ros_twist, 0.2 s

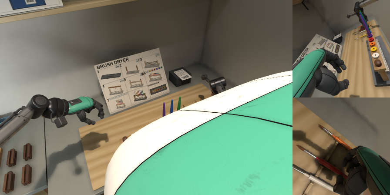R 517 -528 36, 2 24 -97, 1 -97 -24, 11, tips 17 29 106, 18 65 108, 6 43 74, -10 40 66, -21 39 60. L 554 98 250, 2 -27 -96, -35 90 -26, 22, tips 15 -28 124, 24 -65 125, 7 -65 125, -10 -40 66, -21 -39 60. Base. Camera 41 96 763, 69 -30 -66, -43 -90 -5

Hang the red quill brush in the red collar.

right_twist: {linear: {x: 0.000, y: -0.002, z: 0.000}, angular: {x: 0.01, y: 0.00, z: -0.01}}
right_gripper: {position: 0.011}
right_thumb: {thumb_x: 0.000, thumb_y: 0.000, thumb_z: 0.000}
right_index: {index_x: 0.000, index_y: 0.000, index_z: 0.000}
right_middle: {middle_x: 0.000, middle_y: 0.000, middle_z: 0.000}
right_ring: {ring_x: 0.000, ring_y: 0.000, ring_z: 0.000}
right_little: {little_x: 0.000, little_y: 0.000, little_z: 0.000}
left_twist: {linear: {x: 0.000, y: 0.000, z: 0.000}, angular: {x: 0.00, y: 0.00, z: 0.00}}
left_gripper: {position: 0.023}
left_thumb: {thumb_x: 0.000, thumb_y: 0.000, thumb_z: 0.000}
left_index: {index_x: 0.000, index_y: 0.000, index_z: 0.000}
left_middle: {middle_x: 0.000, middle_y: 0.000, middle_z: 0.000}
left_ring: {ring_x: 0.000, ring_y: 0.000, ring_z: 0.000}
left_little: {little_x: 0.000, little_y: 0.000, little_z: 0.000}
cmd_vel: {linear: {x: 0.000, y: 0.000}, angular: {z: 0.00}}
